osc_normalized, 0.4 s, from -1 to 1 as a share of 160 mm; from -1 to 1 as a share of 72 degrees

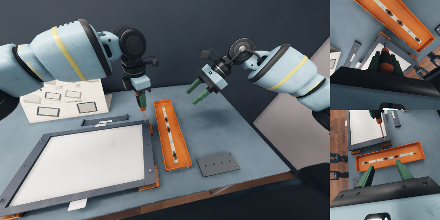R 521 -190 214, 1 65 -76, 100 0 1, 62. L 527 19 207, 0 0 -100, -92 -39 0, 29. Base. Head -10 45. Camera 181 -14 493, 70 -13 -70, -18 -98 0

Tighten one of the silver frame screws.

[0.000, 0.000, 0.000, 0.000, 0.000, 0.000, -0.12, -0.004, -0.010, -0.009, 0.004, -0.003, 0.716, 0.99, 0.000, 0.000, 0.000, 0.000, 0.000]
